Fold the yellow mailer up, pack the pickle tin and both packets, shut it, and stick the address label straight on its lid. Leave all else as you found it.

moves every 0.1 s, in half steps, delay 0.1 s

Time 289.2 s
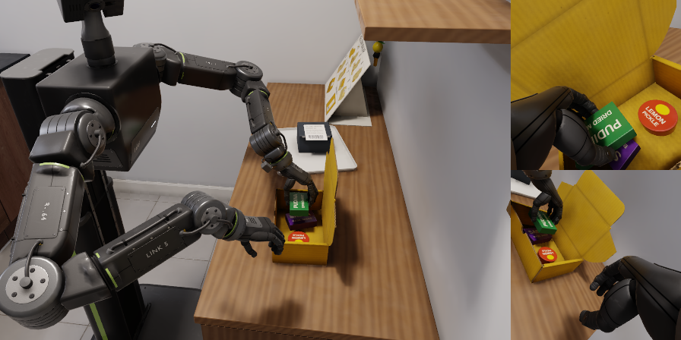C534 R501655410515599507591483538030t512518604i517560605m503561605r490561602l477562592e412622355 L527679474498598480400500509046t512490604i518432605m503432605r490432602l477433592e488619558

L496536502
hold
L497506500
hold
hold
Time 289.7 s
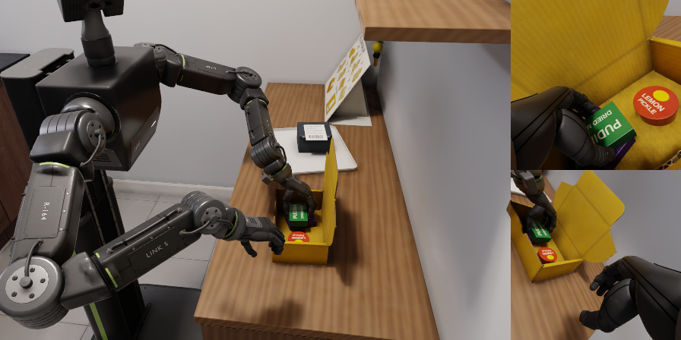C534 R501655410515599507591483538030t512518604i517560605m503561605r490561602l477562592e412622355 L527685474498598480400500509046t512490604i518432605m503432605r490432602l477433592e487621557

R528494499511502506500t500496500i500504500m500504500r500504500l499505500 Lt500483497i500509499m500504499r500503500l500501500
R561490499521504512500t500491500i500510500m500509500r500509500l499510500 L499496502t500495500i500502500m500501500r500501500
R592486498532506517500t501486500i500515500m500514500r500514500l500514499 L499480502t500501500i500499500m500499500r500499500l500499500
R608486498537506518500t501484500i500516500m500516500r500516500l500514497 L500456503t500501500i500498500m500499500r500498500l500498500
R614486500539508518500i500511500 L499426502t500501500i500498500m500498500r500497500
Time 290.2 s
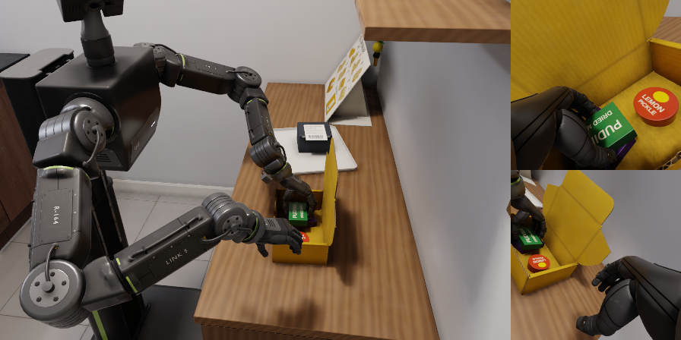C534 R514654409507597522593486533057t513505604i517575605m503575605r490575602l477577591e423629359 L527682474498598480400500509050t512493604i518430605m503431605r490431602l477432592e487620557

R614488503541508519500t500493500 L499404502t500501500i500498500m500497500r500497500l500497500e513450513
R615492505541508519500 L498382499497502498500t500506500i500494500m500494500r500494500l500492500e513440515
R616498507541508519500 L500370497495506494500t500508500i500492500m500492500r500492500l500491499e511436519
R618502508541508519500l500499501 L500362497493508492500t500506500r500493500e507436521
R615508511540510521500 L500360497493510489500l500496499e504438521
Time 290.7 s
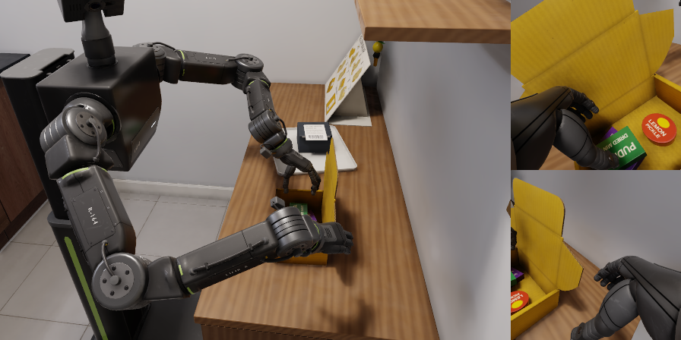C534 R538653410495586550597491524070t513498604i518580605m503581605r490581602l477581589e446633373 L527659474501597477401504511065t512500605i518422605m503423605r489422602l477422591e490609561

R608510518540510521500l500501500 L499358494491510488500e503438515
R596514529538510519500 L502360494491510488500t501499500e502438514
R569516548537508518500 L517364491490510487500e502440507
R541520567535508517500 L535376487490512487500
R516520571529508515500 L562406482490512487500
